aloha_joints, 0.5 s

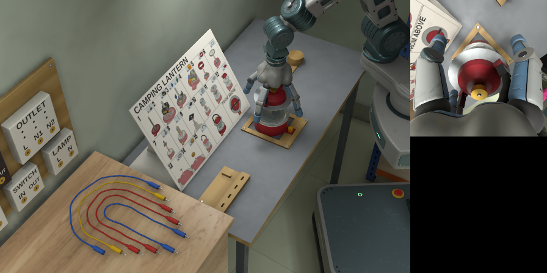R joints 60 -77 17 114 0 49 -128, 478 -46 105, 1 0 -100, -81 58 -1, 160, tips 0 -93 157, 94 0 157, 0 94 158, -94 0 157. Torso joints 574. Base. Camera 673 1286 1370, 1 -68 -73, -100 2 -3
[1.054, -1.339, 0.289, 1.997, 0.000, 0.848, -2.236, 1.00, 0.000, -0.093, 0.157, 0.094, 0.000, 0.157, 0.000, 0.094, 0.158, -0.094, 0.000, 0.157, 0.574, 0.000, 0.000, 0.000]

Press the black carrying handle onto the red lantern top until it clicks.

[1.045, -1.330, 0.248, 1.986, 0.001, 0.908, -2.237, 1.00, 0.000, -0.093, 0.157, 0.094, 0.000, 0.157, 0.000, 0.094, 0.158, -0.094, 0.000, 0.157, 0.573, 0.000, 0.000, 0.000]
